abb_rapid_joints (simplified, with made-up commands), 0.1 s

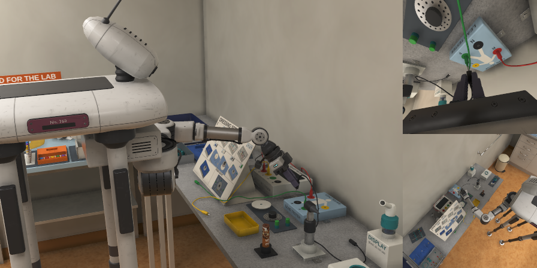R joints -78 95 94 101 73 48 -160, 803 155 139, 50 -38 -78, 60 80 0, 11. Torso joints 681. Base. Camera -28 -1261 836, 30 91 -29, 95 -32 -3
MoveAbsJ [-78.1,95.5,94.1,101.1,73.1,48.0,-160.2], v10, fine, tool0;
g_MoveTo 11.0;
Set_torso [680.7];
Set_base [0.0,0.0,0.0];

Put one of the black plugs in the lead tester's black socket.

MoveAbsJ [-80.5,92.8,96.4,102.0,78.2,39.0,-165.9], v150, fine, tool0;
g_MoveTo 0.0;
Set_base [-0.1,0.0,0.0];
